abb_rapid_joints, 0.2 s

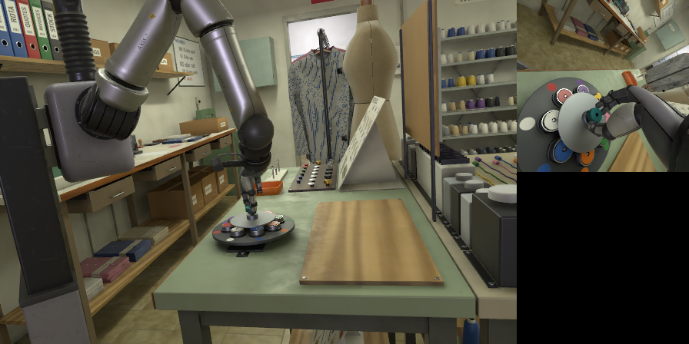R joints 152 25 -35 128 52 -43 -159, 314 -262 64, 1 0 -100, 35 94 1, 24, tips 13 21 104, 20 59 105, 5 56 105, -8 36 47. Torso joints 805. Base. Camera -76 -975 304, 49 85 -20, 85 -52 -11
MoveAbsJ [151.8,25.3,-35.3,127.9,51.8,-43.1,-159.5], vmax, fine, tool0;
g_MoveTo 24.3;
Set_thumb [12.7,20.7,104.3];
Set_index [19.9,58.9,105.4];
Set_middle [4.9,56.3,104.8];
Set_ring [-8.2,35.7,46.8];
Set_torso [804.9];
Set_base [0.0,0.0,0.0];

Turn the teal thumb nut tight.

MoveAbsJ [145.1,24.4,-25.3,116.8,22.5,-54.7,-160.6], vmax, fine, tool0;
g_MoveTo 26.4;
Set_thumb [12.7,20.6,104.2];
Set_index [19.8,58.4,105.3];
Set_middle [4.9,58.9,104.9];
Set_ring [-8.2,34.7,50.3];
Set_base [0.2,-0.1,0.0];
